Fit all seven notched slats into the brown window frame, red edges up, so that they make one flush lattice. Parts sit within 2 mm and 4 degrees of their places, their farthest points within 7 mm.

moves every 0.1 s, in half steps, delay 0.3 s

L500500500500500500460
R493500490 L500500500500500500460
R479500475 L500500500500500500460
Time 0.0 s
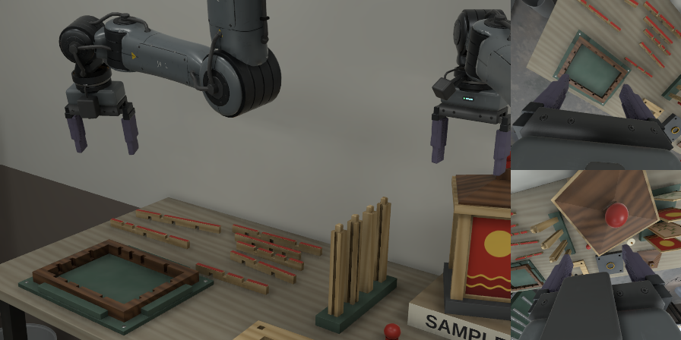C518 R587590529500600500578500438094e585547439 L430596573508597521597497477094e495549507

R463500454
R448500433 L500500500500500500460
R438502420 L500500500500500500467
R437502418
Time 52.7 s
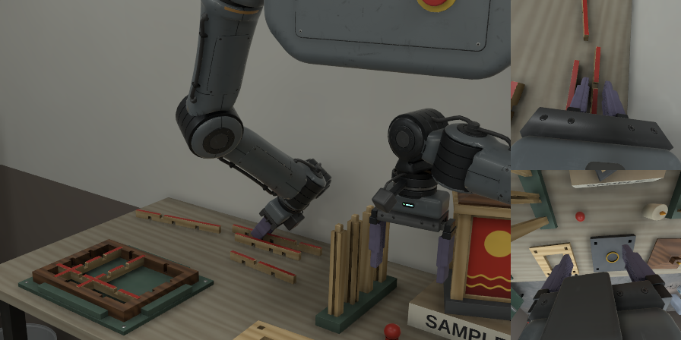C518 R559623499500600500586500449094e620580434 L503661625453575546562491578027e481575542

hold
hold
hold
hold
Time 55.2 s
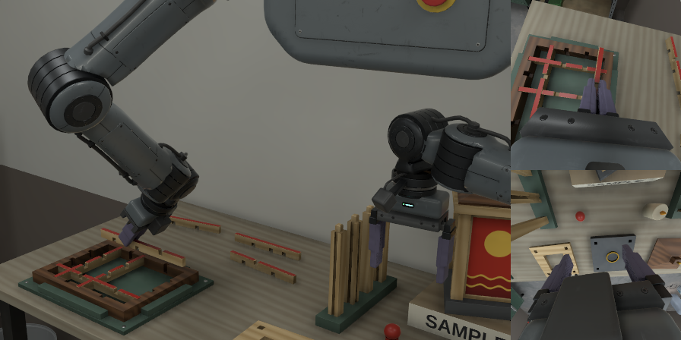C518 R559623499500600500586500449094e620580434 L433648584448575540561500579008e435551498

hold
hold
hold
L502504500500498500500
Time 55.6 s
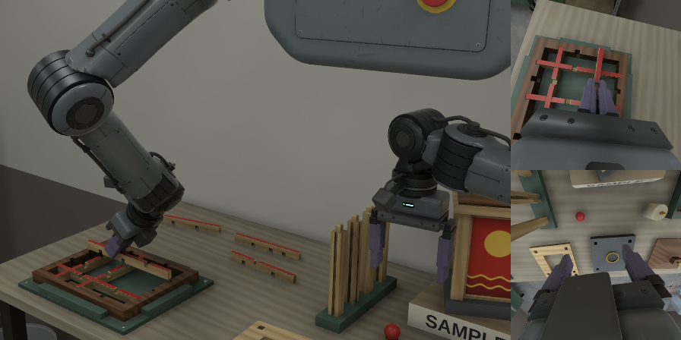C518 R559623499500600500586500449094e620580434 L428652581448575540561500579008e436552495

L500506500
L500506498500498500500
L500506498
L502504500
L504502503
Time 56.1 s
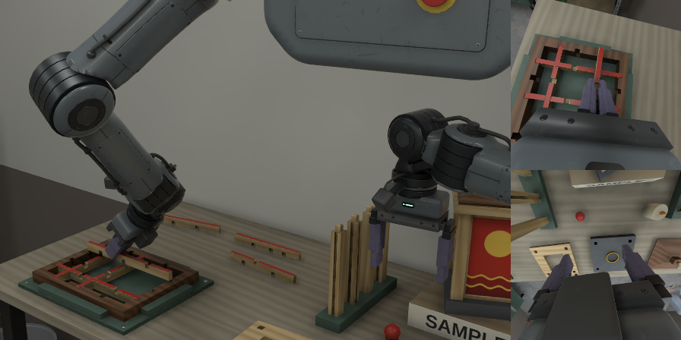C518 R559623499500600500586500449094e620580434 L428653581448575539560500580008e436552495

L503502505
L503502505
hold
L500500500
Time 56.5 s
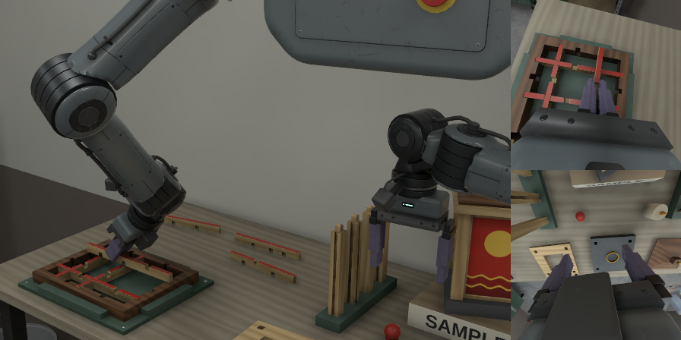C518 R559623499500600500586500449094e620580434 L428653581447575539560500580008e436553496

L498500498
L497502495
L498504498
L500506500
hold
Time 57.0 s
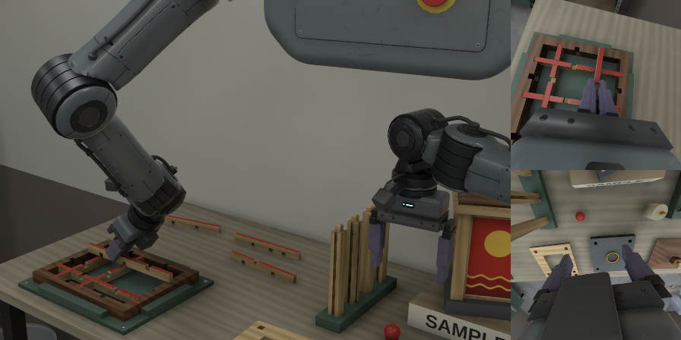C518 R559623499500600500586500449094e620580434 L428654581447576539560500580008e437553496

hold
hold
L500504500
L500508500
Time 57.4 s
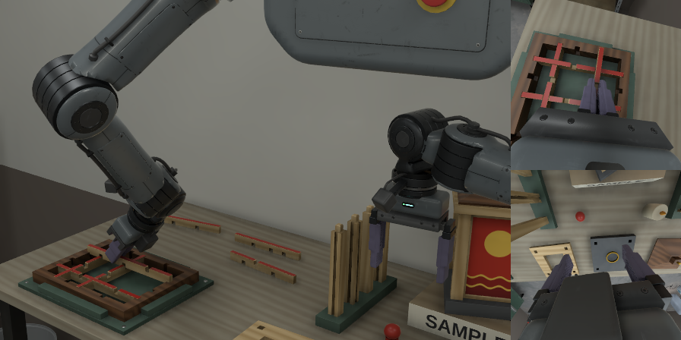C518 R559623499500600500586500449094e620580434 L428654581447575539560500580008e437553496

L502508500
L502508500
hold
L500504502
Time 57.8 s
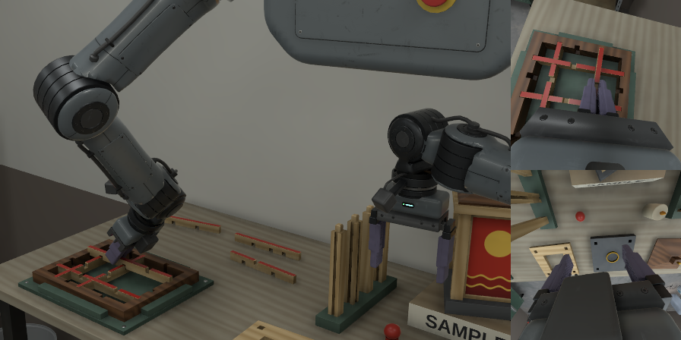C518 R559623499500600500586500449094e620580434 L428655581447575539560500580008e437554496

L498504500
L498504498
L500506500
L500510500
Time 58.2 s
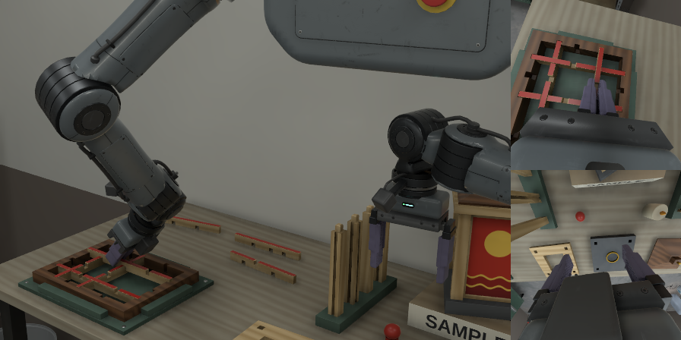C518 R559623499500600500586500449094e620580434 L428656581447575539560500580008e438554497

L500510500
L500510500
L500508500
hold
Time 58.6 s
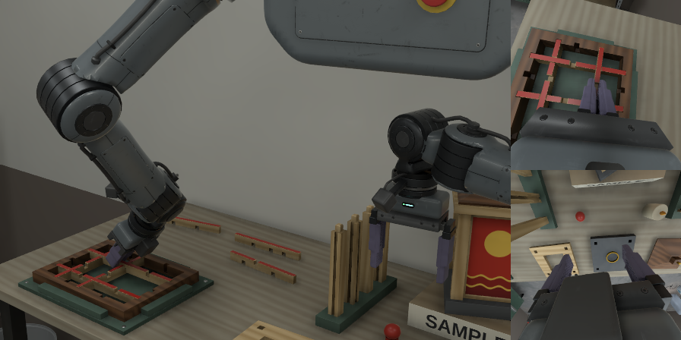C518 R559623499500600500586500449094e620580434 L428657581447575539560500580008e438555497

hold
hold
L500506500500500500511
hold
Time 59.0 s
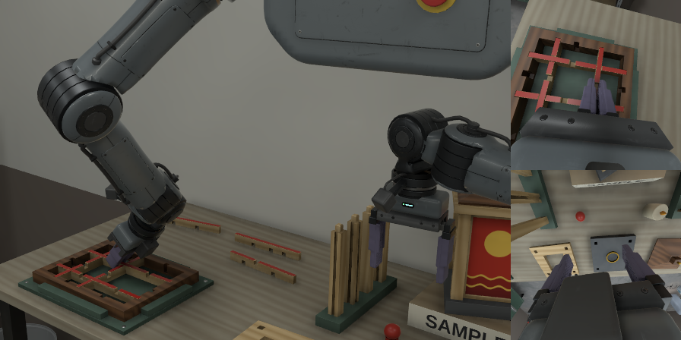C518 R559623499500600500586500449094e620580434 L428658581447575539560500580008e438555497

hold
hold
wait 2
L498490500
L498474500
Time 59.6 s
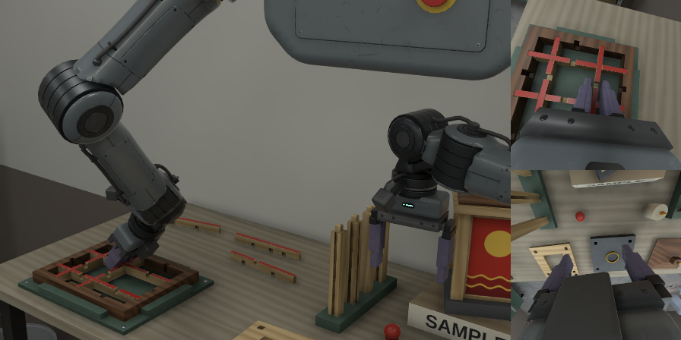C518 R559623499500600500586500449094e620580434 L428659581447575539560500580019e438555497

L506454499
L518434501498502498500
L542438502495502495500
L575462502495502493500
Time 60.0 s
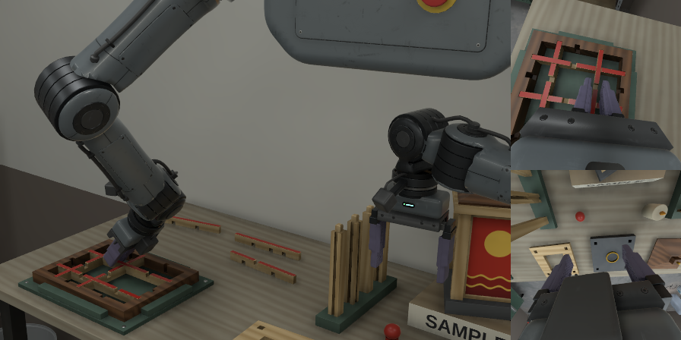C518 R559623499500600500586500449094e620580434 L428655581447575539560500580019e437554497

L602484502496504491500e510514512
L610496501493504493500
L608502501493504493513
L606502502493504493500
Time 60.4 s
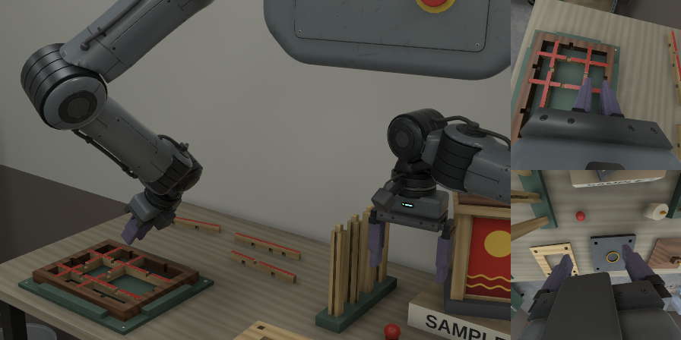C518 R559623499500600500586500449094e620580434 L441644581451579538561500579019e434549494

L606504500493502493500
L608504501493502493500
L607506503493504493500
L608506501494504491500
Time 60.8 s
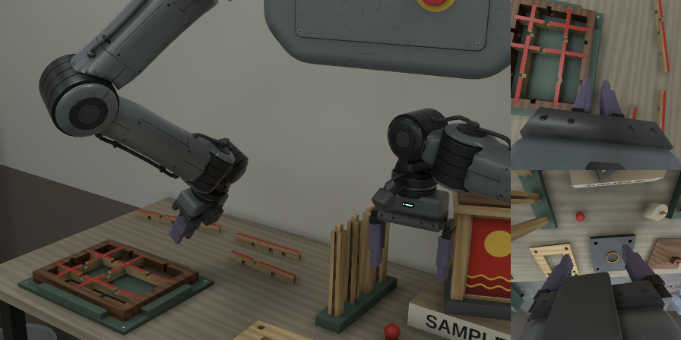C518 R559623499500600500586500449094e620580434 L465644581457583535563500577027e437554503

L606508500494504491500
L602508500493504493500
L586506500495502495500
L561506500495502495500
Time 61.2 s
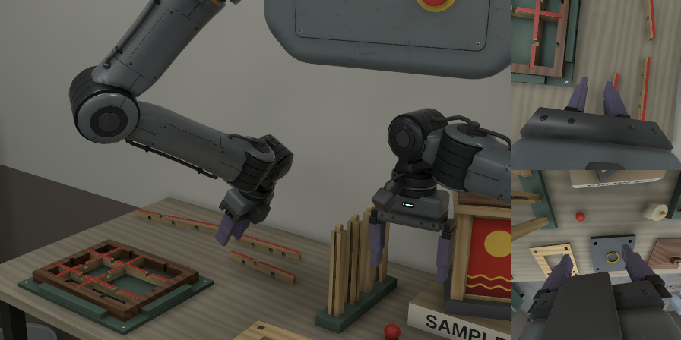C518 R559623499500600500586500449094e620580434 L489645582463587532565500576032e443561516

L537504499
L515502499
L502500500
hold
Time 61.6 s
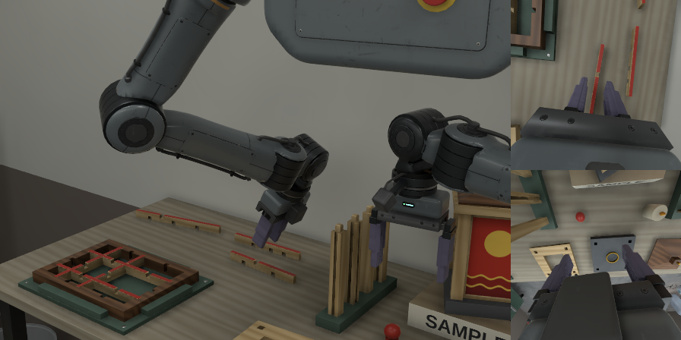C518 R559623499500600500586500449094e620580434 L506646582467590529567500574032e452567523

hold
hold
L495520507
L487540512
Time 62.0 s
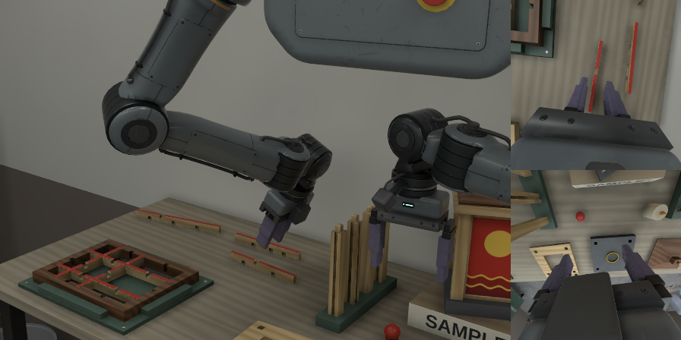C518 R559623499500600500586500449094e620580434 L507646582467590529567500574032e453567524

L484554511e529522469
L486560511
L492550509
L495530507
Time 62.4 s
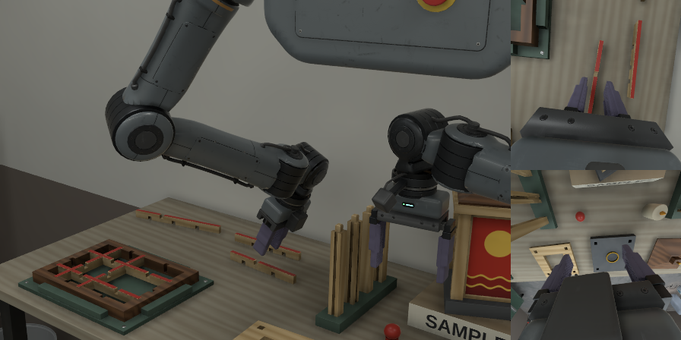C518 R559623499500600500586500449094e620580434 L505652583467590529567500574032e455569521

L497514504
hold
L500500500
L500500500500500500468
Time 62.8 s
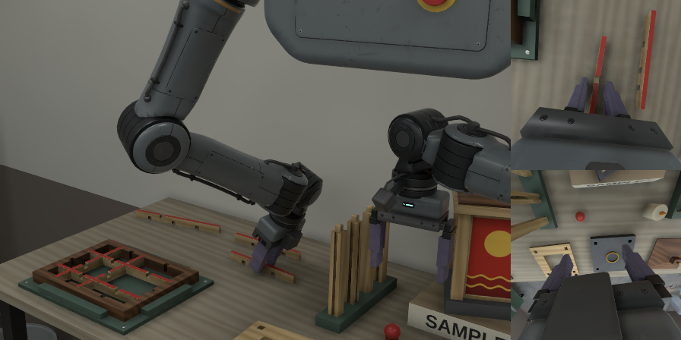C518 R559623499500600500586500449094e620580434 L503662585467590529567500574032e461573517

hold
hold
hold
hold
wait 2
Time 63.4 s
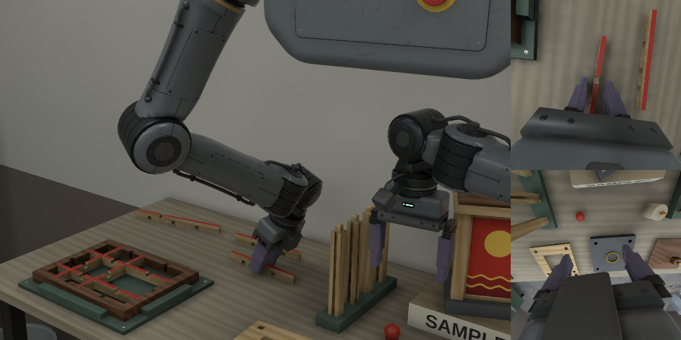C518 R559623499500600500586500449094e620580434 L503662585467590529567500574030e461573517

hold
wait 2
L500480500
L498458500500498500500
L490446498500488500500
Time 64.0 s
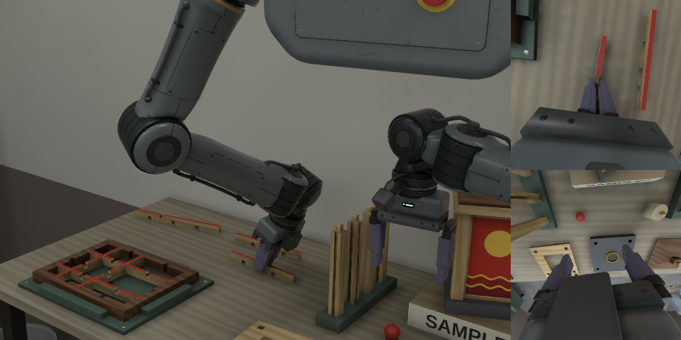C518 R559623499500600500586500449094e620580434 L503662585467590529567500574008e461573517

L485444495500476500500
L474456489500468500500
L461472482500464500500
L451486478500464502500
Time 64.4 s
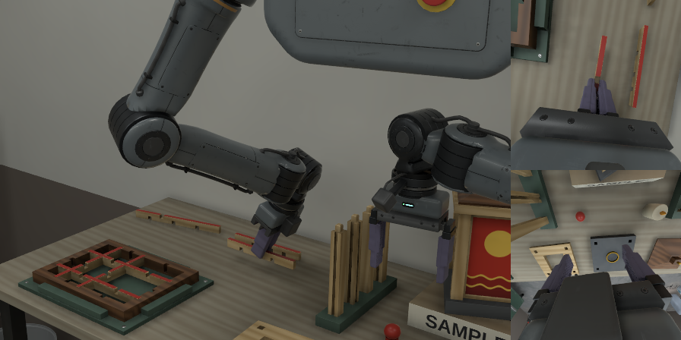C518 R559623499500600500586500449094e620580434 L502652585466590527562500578008e457571518

L449496480500464502500
L451500480500464500500
L451500478500462500500
L451500478500462502500
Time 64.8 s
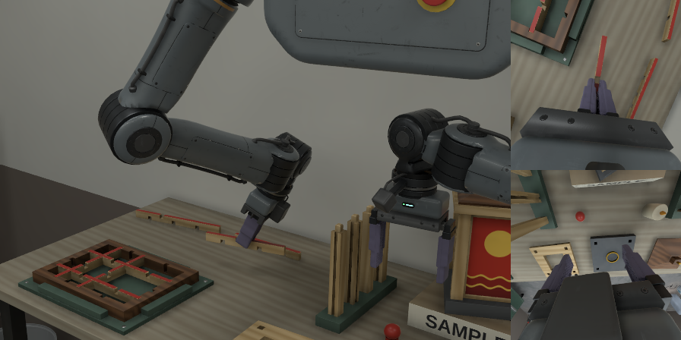C518 R559623499500600500586500449094e620580434 L493647581460590517539500592008e454569517

L451500480500464502500
L451500478500466500500
L451500478500464500500
L451500478500464500500
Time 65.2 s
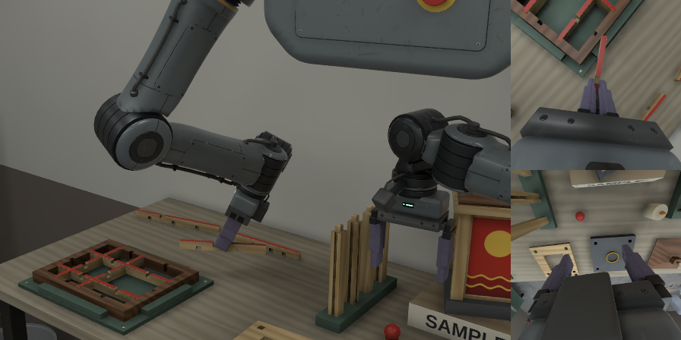C518 R559623499500600500586500449094e620580434 L482647576456590505511500599008e454569510

L453500481500464500500e509504485
L453500479500464502500
L453500479500464502500
L451500480500464500500
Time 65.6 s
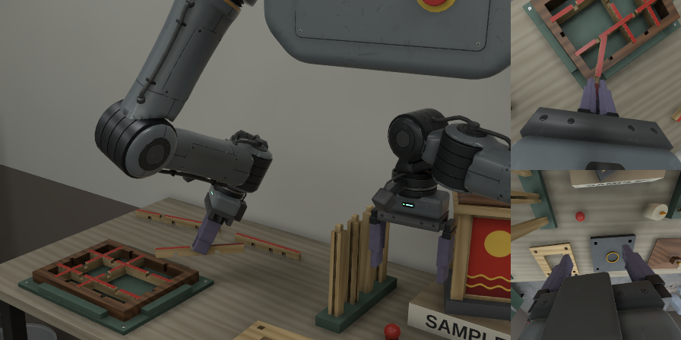C518 R559623499500600500586500449094e620580434 L471647571457590493483500599008e456570504

L453500479500464500500
L455500479500464502500
L455500481500464500500
L455502481500464500500
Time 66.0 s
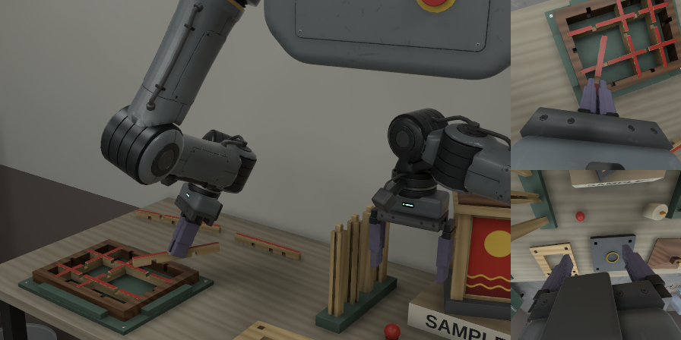C518 R559623499500600500586500449094e620580434 L460647566461590481456500590008e459572500

L455506479500464500500
L459512482500468500500
L464518485500474502500
L476524489500484502500
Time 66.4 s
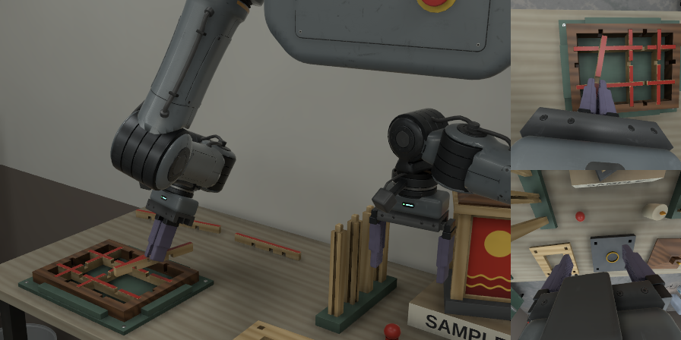C518 R559623499500600500586500449094e620580434 L450647562468590471432500574008e463573498

L485524493500492500500
L493514496
L498504500
hold
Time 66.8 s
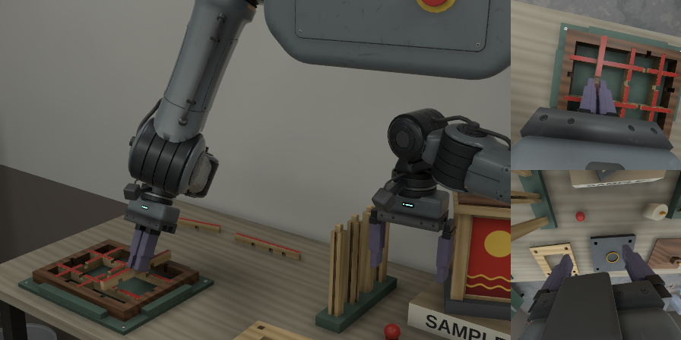C518 R559623499500600500586500449094e620580434 L443652559473590465421500561008e468576499

L500500500
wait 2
L500502500
L502506502
L502506502
L500504500
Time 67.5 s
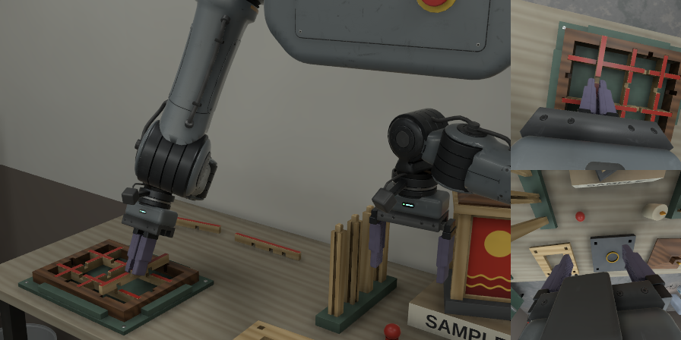C518 R559623499500600500586500449094e620580434 L442653558474590465420500561008e470577499

L498502502
L497502504
L497500504
L495500503
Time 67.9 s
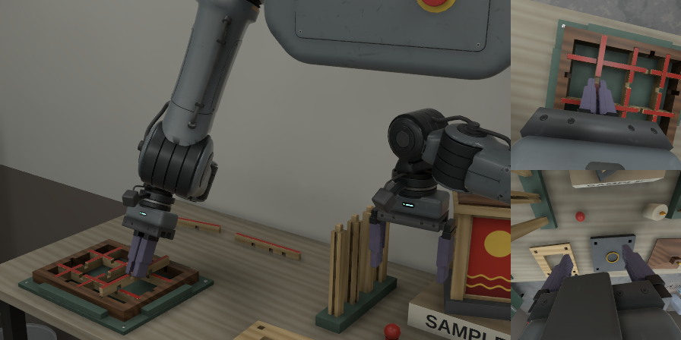C518 R559623499500600500586500449094e620580434 L443654559474590465420500560008e471577500

L498500502
L500500500
L502502498
L503502496
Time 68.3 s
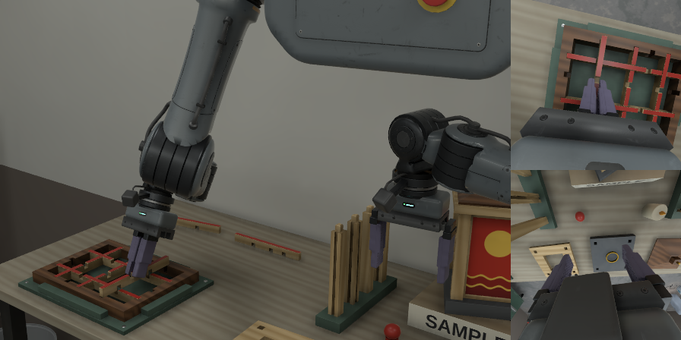C518 R559623499500600500586500449094e620580434 L442654559474590465420501560008e471577500

L500504498
L498506500
hold
hold
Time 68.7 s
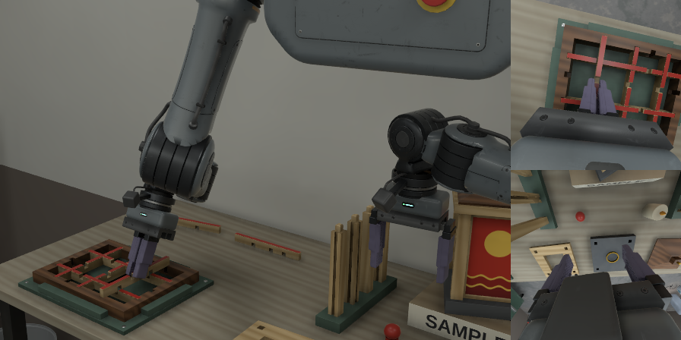C518 R559623499500600500586500449094e620580434 L443655559473590465420500560008e471577500

hold
L500504500
L500508500
L500508502
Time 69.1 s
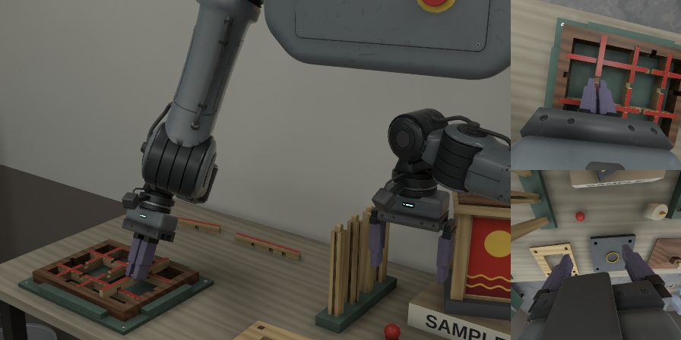C518 R559623499500600500586500449094e620580434 L442655559474590465420500560008e472577500

L502506502
L500504500
L498504498
L500504498
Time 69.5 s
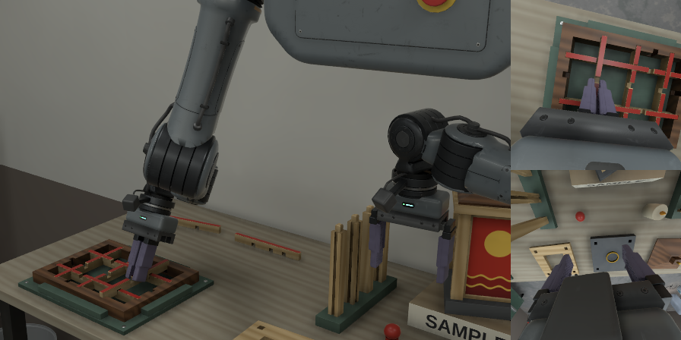C518 R559623499500600500586500449094e620580434 L442656559474590465420500560008e473578501

L502506498
L502508498
L500512500
L500516500
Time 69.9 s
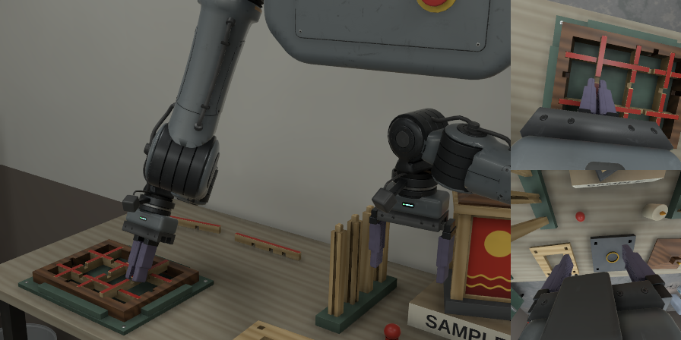C518 R559623499500600500586500449094e620580434 L442657559474590465420500560008e473578501

L500518500
L500516498
hold
hold
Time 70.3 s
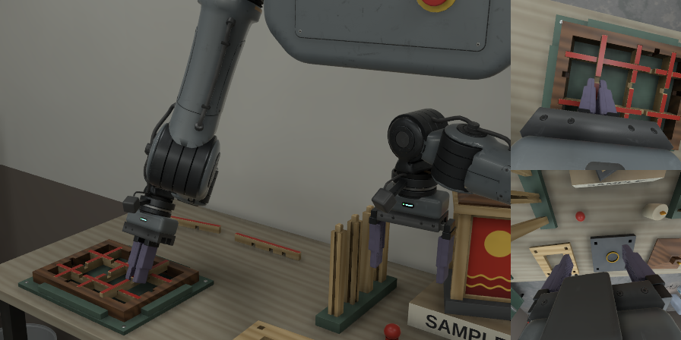C518 R559623499500600500586500449094e620580434 L443658559473590465420500560009e474578501

hold
L500504500
L500508500
L500510500
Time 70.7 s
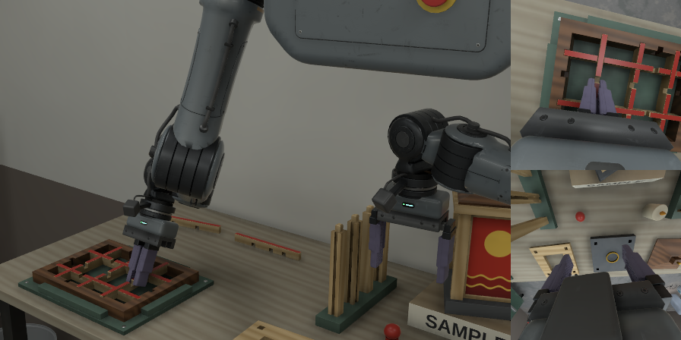C518 R559623499500600500586500449094e620580434 L443659559474590465420500561008e475579501

L500510498
hold
hold
L500506498
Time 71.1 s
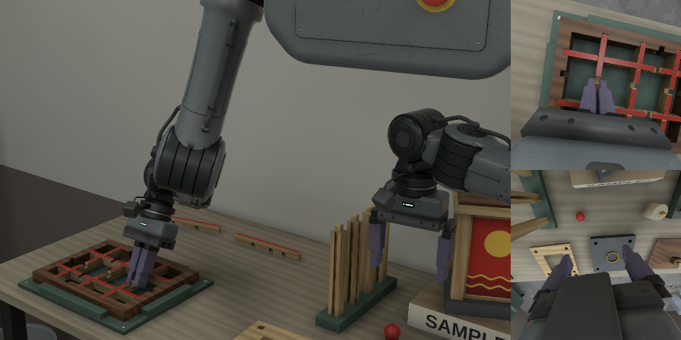C518 R559623499500600500586500449094e620580434 L443660559474590465420500560008e476579502

L500504498500500500511
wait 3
L500496500
L500482502
L500466502500502500500
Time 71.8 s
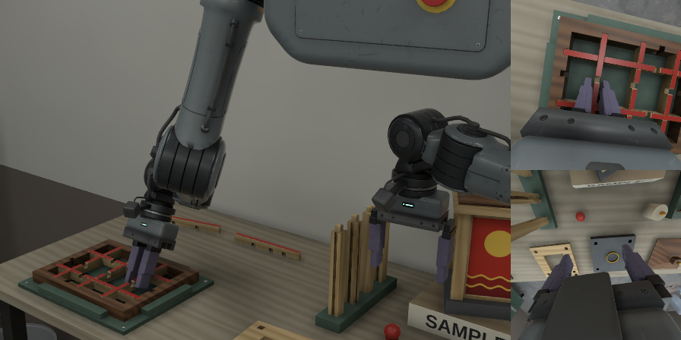C518 R559623499500600500586500449094e620580434 L442660559473590465420500560019e476579502

L498446508500510502500
L500436518498520502500
L507448538498528502500e444478517
L515468560498532502500e462486539
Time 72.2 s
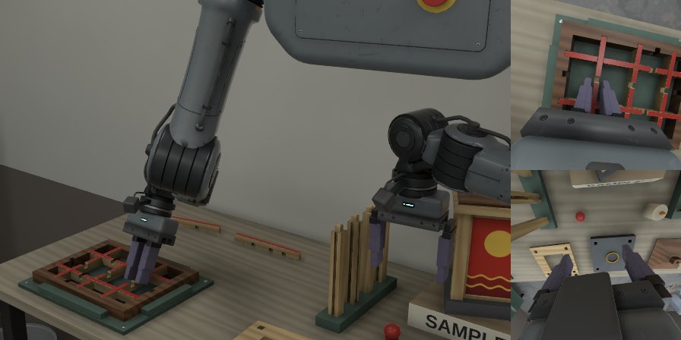C518 R559623499500600500586500449094e620580434 L443656559473590465421500561019e473578500

L518484575498534502500
L518496577498536502513
L518500577497536504500
L518500577497536504500
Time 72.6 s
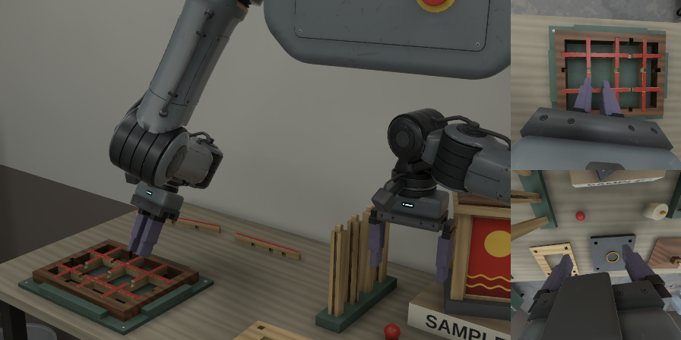C518 R559623499500600500586500449094e620580434 L444645567465589470434500576019e461573503

L517500579500536502500
L517500579500536502500
L517500579500536502500
L517500579501536504500
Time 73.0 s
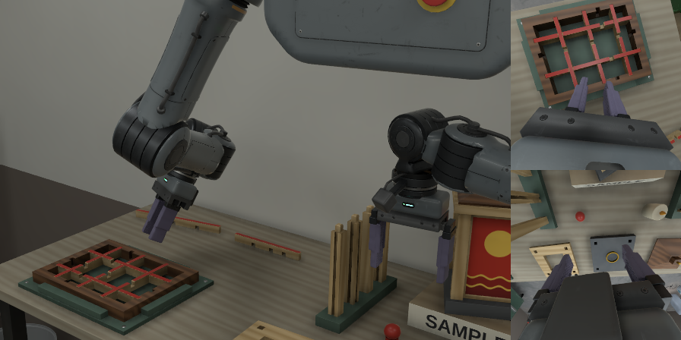C518 R559623499500600500586500449094e620580434 L448644584456587479458500591032e461573514

L519500579501536504500
L520502577500536502500
L519502579502536502500
L521502580502536502500
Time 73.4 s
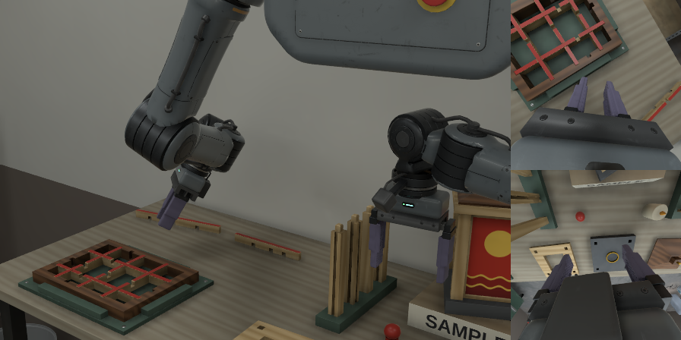C518 R559623499500600500586500449094e620580434 L452644602450586492485500599032e464574524

L521502578502534502500e524498541
L521502578501534504500e525498540
L522504576501536504500e521494537
L517504571502532502500
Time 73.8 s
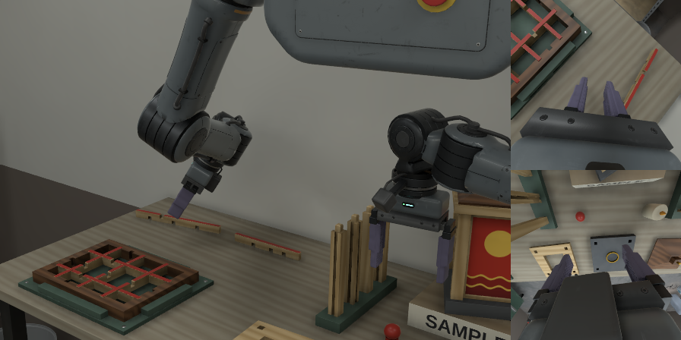C518 R559623499500600500586500449094e620580434 L456645620447585506513500599032e468573533

L514504556502524500500
L511502539502516500500
L507500518502508500500
hold
